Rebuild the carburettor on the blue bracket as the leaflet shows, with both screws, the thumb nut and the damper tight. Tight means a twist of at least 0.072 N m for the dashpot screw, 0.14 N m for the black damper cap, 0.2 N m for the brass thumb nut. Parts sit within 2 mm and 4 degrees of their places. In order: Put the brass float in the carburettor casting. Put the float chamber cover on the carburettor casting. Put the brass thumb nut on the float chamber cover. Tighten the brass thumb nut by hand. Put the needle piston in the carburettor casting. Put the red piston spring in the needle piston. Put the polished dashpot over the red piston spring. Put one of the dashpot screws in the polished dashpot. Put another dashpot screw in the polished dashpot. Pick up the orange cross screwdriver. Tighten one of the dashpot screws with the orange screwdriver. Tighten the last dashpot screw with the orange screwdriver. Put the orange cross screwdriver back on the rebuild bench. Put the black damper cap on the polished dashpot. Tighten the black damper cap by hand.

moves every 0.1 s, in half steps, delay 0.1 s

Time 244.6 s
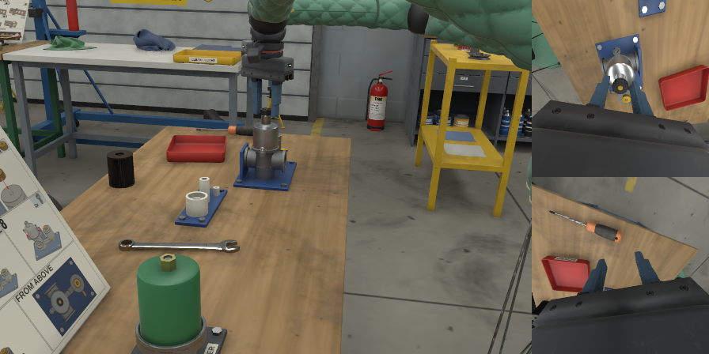C521 R493577639500600500591500541050e616524673 L499574549500600500412500547037e519476431

hold
hold
L502498496500500500500
hold
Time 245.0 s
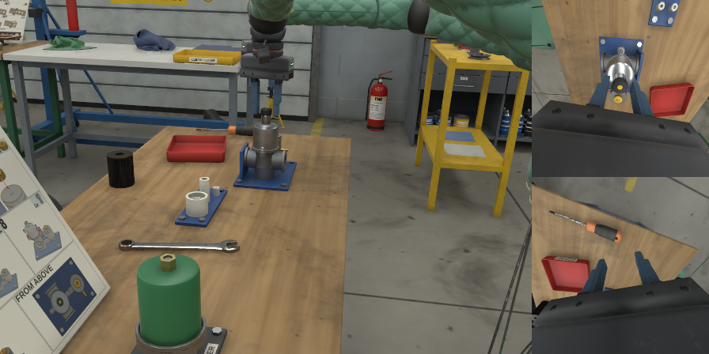C521 R493577639500600500591500541050e616524673 L498575549500600500404500530037e520474432

L502498496500500500463
hold
hold
hold
hold
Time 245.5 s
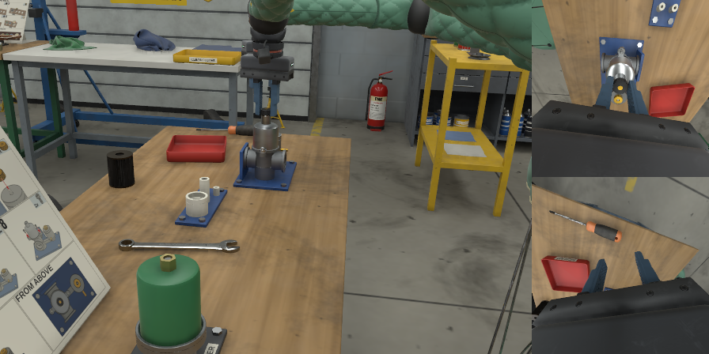C521 R493577639500600500591500541050e616524673 L499575549500600500404500530025e520474432

L501496498
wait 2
L501496498500526500500
L501496498500556500500
L501496498500586500500e479544498
L503496499500606500500
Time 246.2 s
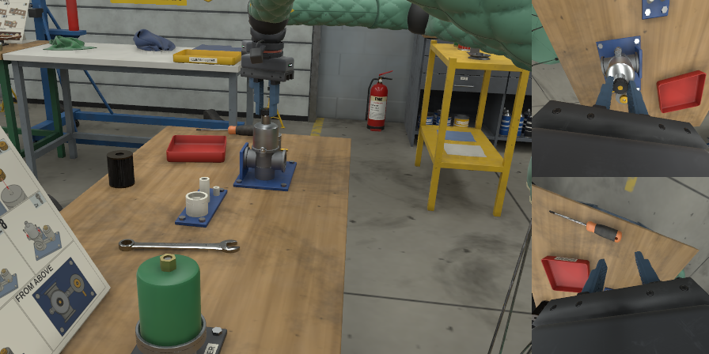C521 R493577639500600500591500541050e616524673 L499575549500600499421500562025e518478430

L503496499500614500500e478550500
L503496499500616500500
L504496497501618498500e479550501
L504496497501618498500
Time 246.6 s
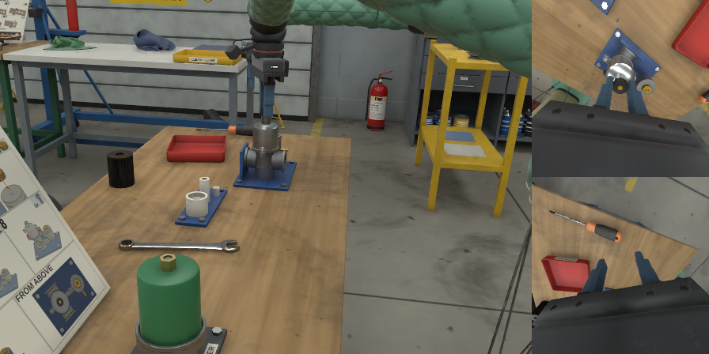C521 R493577639500600500591500541050e616524673 L498575549500600500495500600025e515486427

L504496497500616500500e483546502
L504496497500618500500
L504496497498614499500e486542506
L504496497498616499500
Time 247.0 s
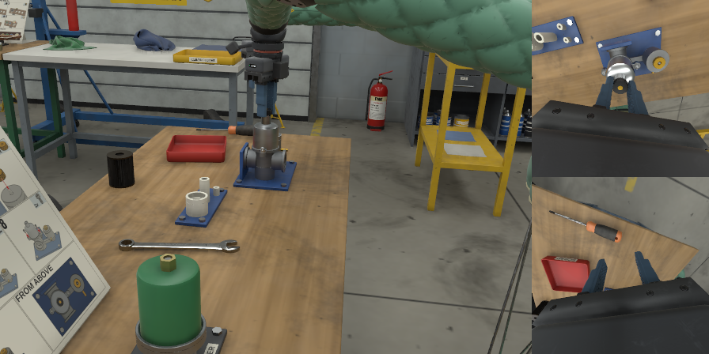C521 R493577639500600500591500541050e616524673 L498575549500600500571500571025e512494425

L504496497498612499500e487538507
L502496496500614500500
L502496496500610500500e490534506
L502496496498610499500
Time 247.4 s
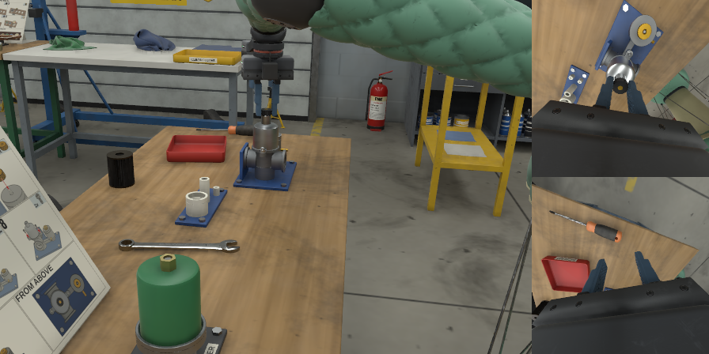C521 R494577639500600500591500541050e616524673 L499575549500600500600500497025e511500424

L502496496498614499500e491532509
L502496496500610500500
L502496496500612500500e492530512
L502496496500610500500
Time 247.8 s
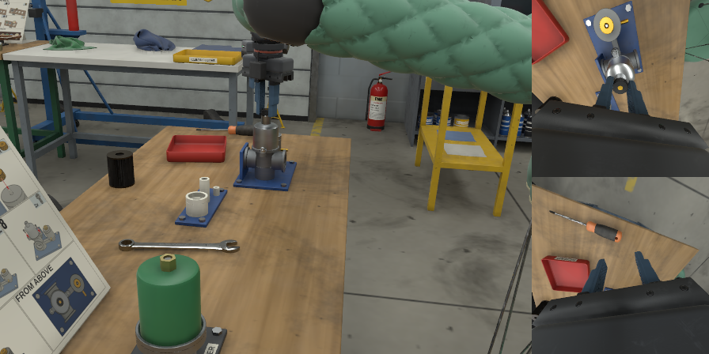C521 R493577639500600500591500541050e616524673 L499575549500600500566500425025e509505423

L502496496500612500500e493530510
L502496496498614499500
L501496498500610500500e494526512
L501496498500610500500
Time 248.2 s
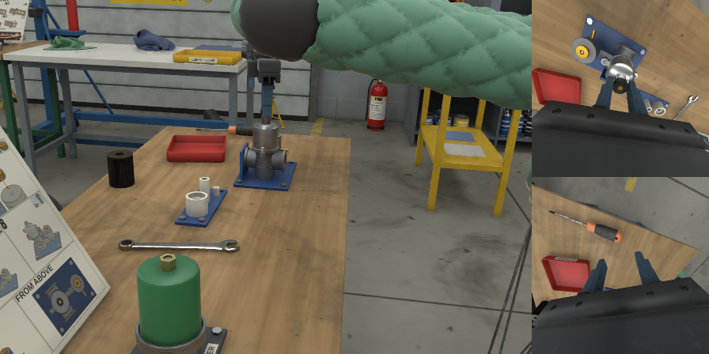C521 R493577639500600500591500541050e616524673 L499575549500600500491500400025e508509423

L501496498500612500500e494524511
L501496498500614500500
L501496498500606500500e494526515
L501496498500588500500
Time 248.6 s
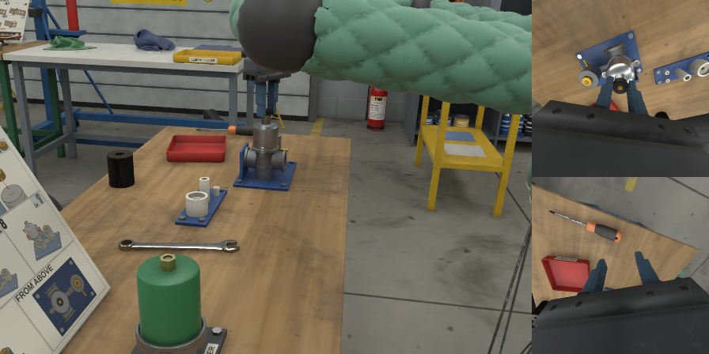C521 R493577639500600500591500541050e616524673 L499575549500600500421500438025e508513423

L501496498500564500500
L501496498500534500500
hold
hold
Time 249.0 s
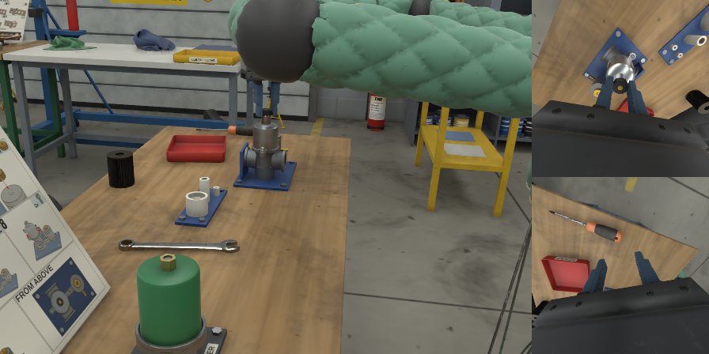C521 R494577639500600500591500541050e616524673 L499575549500600500407500464025e507515422

L501496498500500500512
hold
hold
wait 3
L503498499500498500500e499500511
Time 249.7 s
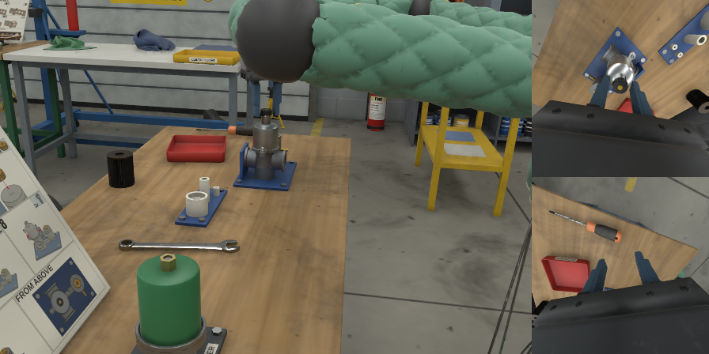C521 R493577639500600500591500541050e616524673 L498575549500600500407500464037e507515423

L504498497500480500500
L502496496500456500500
L502496496500426500500e500496509
L501496498500404500500
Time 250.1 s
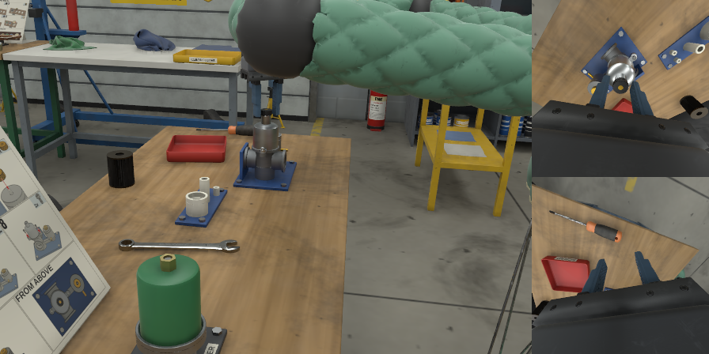C521 R494577639500600500591500541050e616524673 L499575549500600500413500450037e508514423

L503496499499390502500e500494513
L501498498500390500500e501492512
L502496496500388500500
L502496496500388500500e501490512
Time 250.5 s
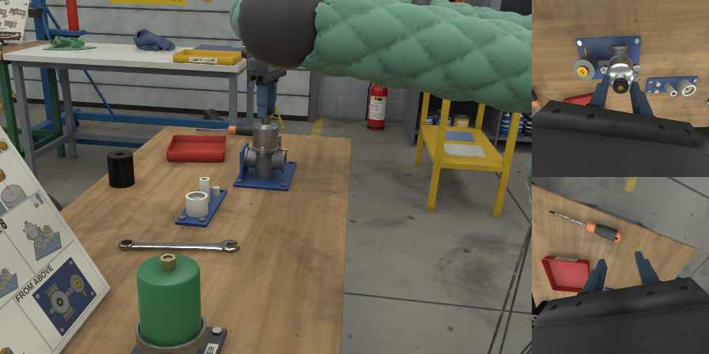C521 R493577639500600500591500541050e616524673 L499575549500600500480500402037e508509423

L502498496500388500500
L501496498501386503500e502486514
L501498498499388502500
L501496498500388500500e503482515
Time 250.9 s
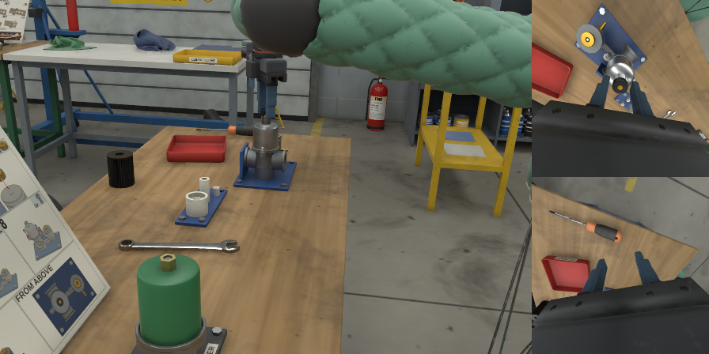C521 R493577639500600500591500541050e616524673 L499575549499600500558500418037e509505424

L502498496500386500500
L502496496502386501500e503486513
L504496497502394501500
L502496496500410500500e502490514
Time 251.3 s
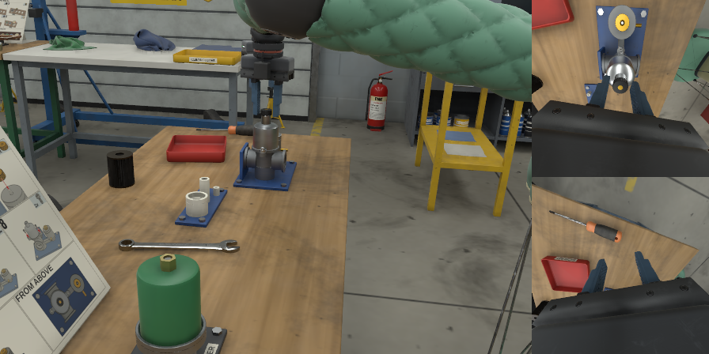C521 R493577639500600500591500541050e616524673 L499575549500600500599500487037e511500424

L501496498500432500500
L501496498500462500500
hold
hold
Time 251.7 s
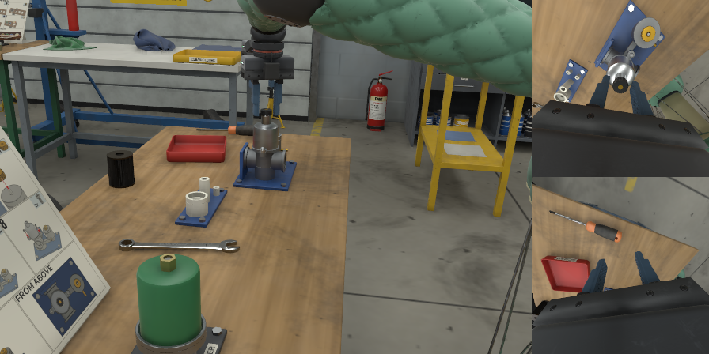C521 R494577639500600500591500541050e616524673 L499575549500600500596500527037e511498424

L501498498500500500463
hold
hold
hold
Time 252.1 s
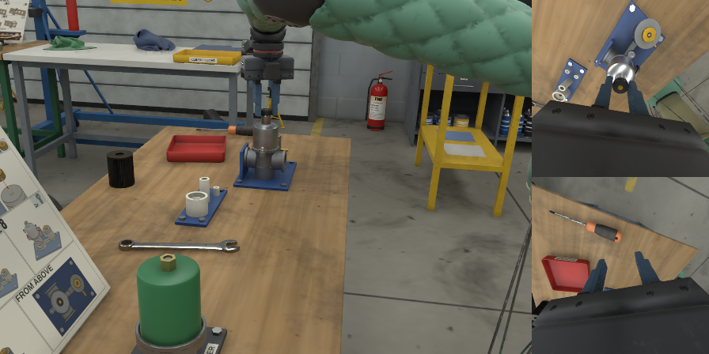C521 R493577639500600500591500541050e616524673 L499575549500600499596500528025e511498425

hold
hold
L502498496500546500500e494520508
L502498496500594500500e492528507
L502498496500612500500
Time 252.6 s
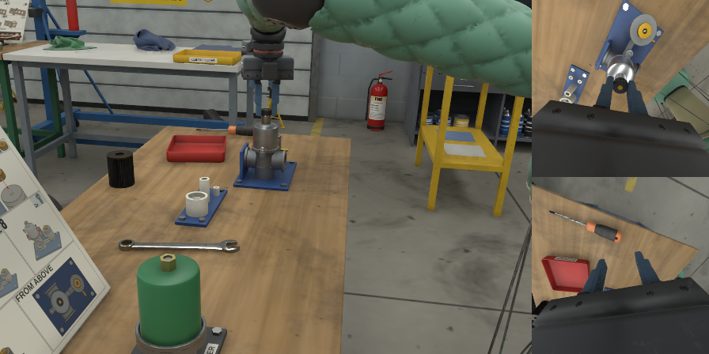C521 R493577639500600500591500541050e616524673 L499575549500600499600500496024e511500424

L502498496500614500500e490536506
L502498496501614498500
L502498496500612500500e492532507
L502498496500586500500
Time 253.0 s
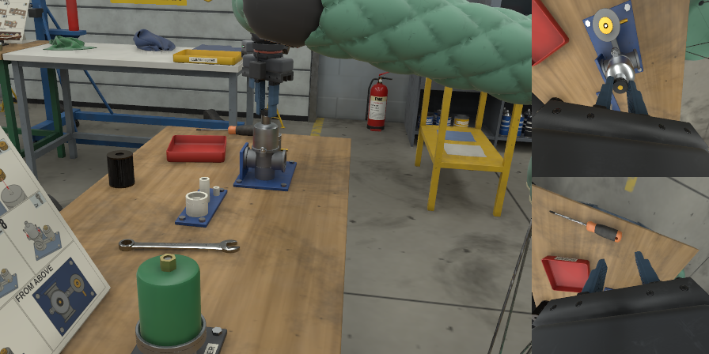C521 R493577639500600500591500541050e616524673 L499575549500600500572500431024e509504423

L502498496500562500500
L502498496500550500500e494520511
L502498496500548500500
L502498496500548500500
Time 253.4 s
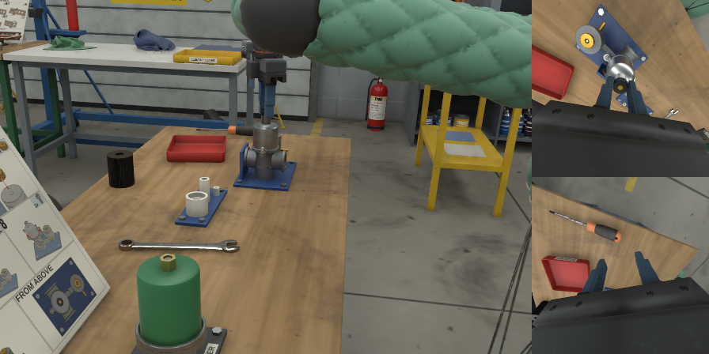C521 R493577639500600500591500541050e616524673 L499575549500600500528500404024e509508423

L502498496500546500500e496514512
L502498496500546500500
L502498496498548499500
L502498496498548499500
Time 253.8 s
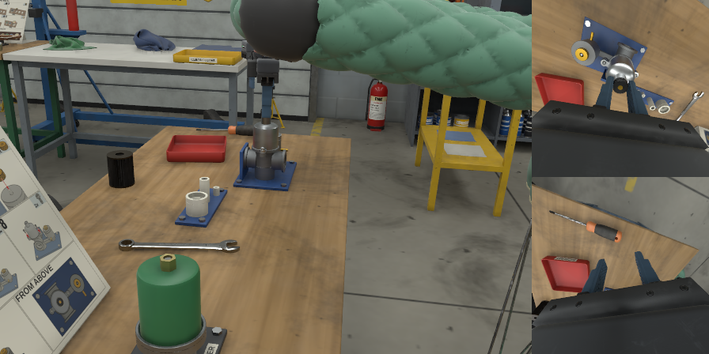C521 R494577639500600500591500541050e616524673 L499575549500600500499500400024e509509423

L502498496500548500500e496516512
L502498496500548500500
L502498496500546500500
L502498496500496500500
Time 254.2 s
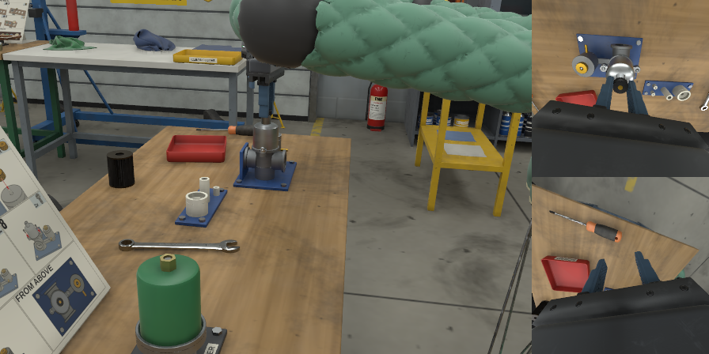C521 R494577639500600500591500541050e616524673 L499575549500600500462500408024e508511423

hold
hold
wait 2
L502498496500496500536
hold
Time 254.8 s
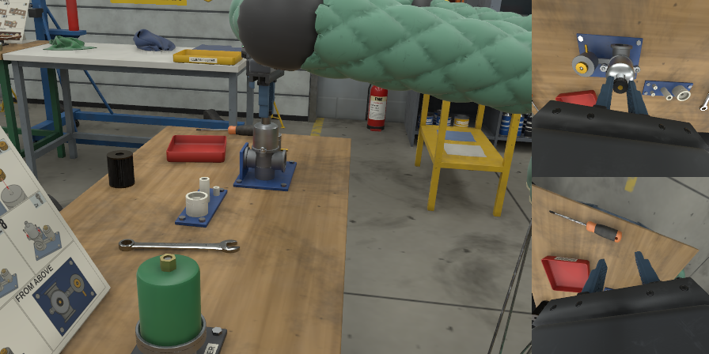C521 R494577639500600500591500541050e616524673 L499575549500600500470500405024e508512423

hold
L503496499
hold
L503486499e499500511
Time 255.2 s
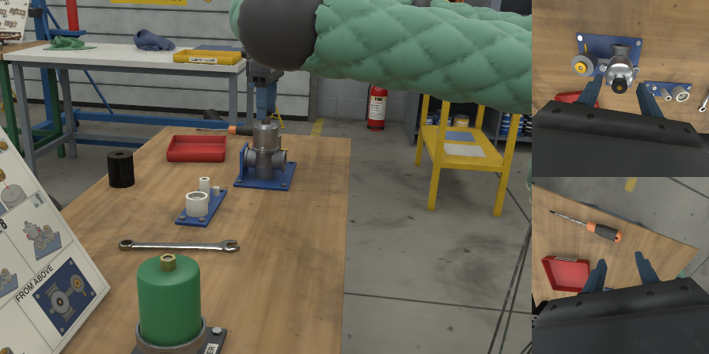C521 R493577639500600500591500541050e616524673 L499575549500600500471500404060e508511423

L501474498e501492507
L503454490e504482502
L508440480
L516426456
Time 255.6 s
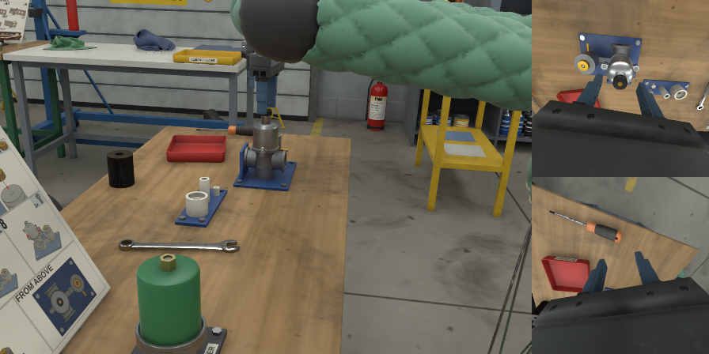C521 R493577639500600500591500541050e616524673 L499569548500600500471500404060e509506421

R502496496 L525420434
L530424416e518474430
L532432411e521476425
L531450415e520486431
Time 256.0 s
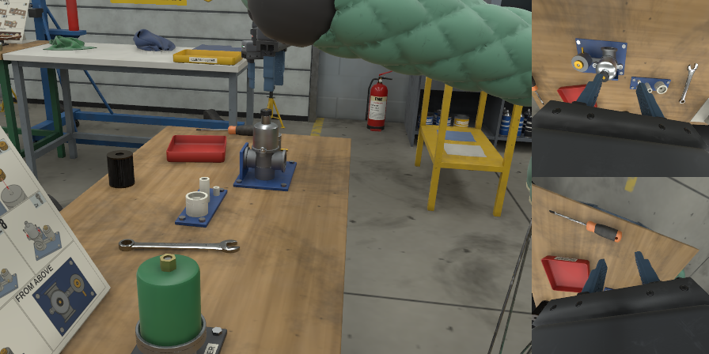C521 R494577638500600500591500541050e616525673 L504553534500600500471500404060e514500405

L526470428e515498445
L519492449
L513506471
L507510486
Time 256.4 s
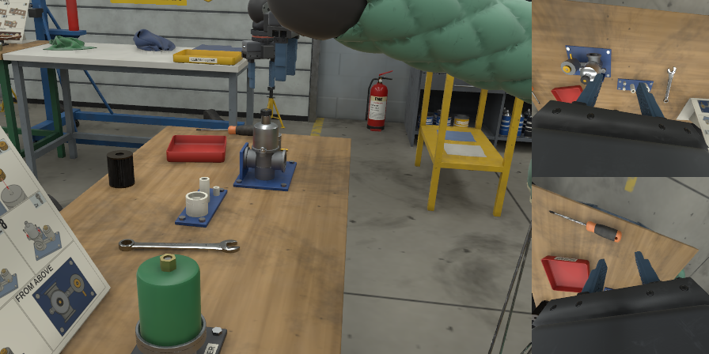C521 R494577639500600500591500541050e616525673 L509549521500600500471500404060e517499395

L503504495
hold
hold
hold
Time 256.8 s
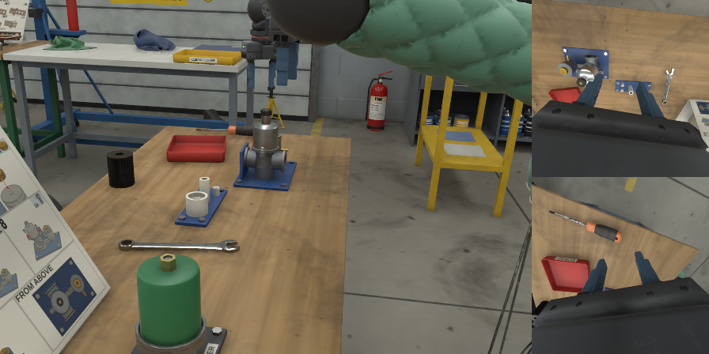C521 R493577639500600500591500541050e616525673 L509550520500600500471500404060e517500394

L502498496
hold
hold
hold
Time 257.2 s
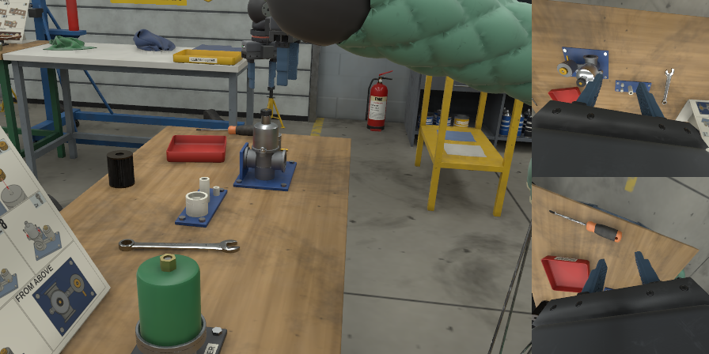C521 R493577639500600500591500541050e616525673 L509550520500600500471500404060e517500394

hold
hold
hold
hold
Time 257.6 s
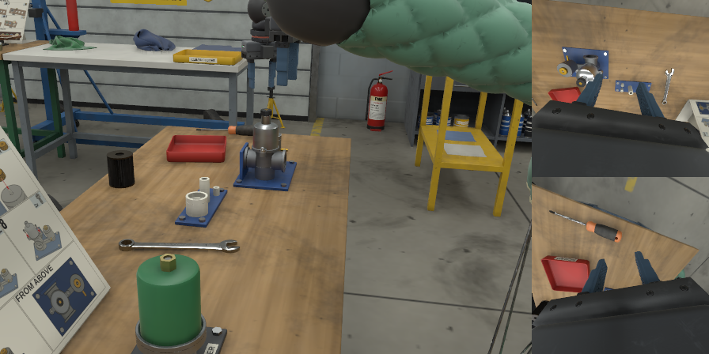C521 R493577639500600500591500541050e616525673 L509550520500600500471500404060e517500394

done
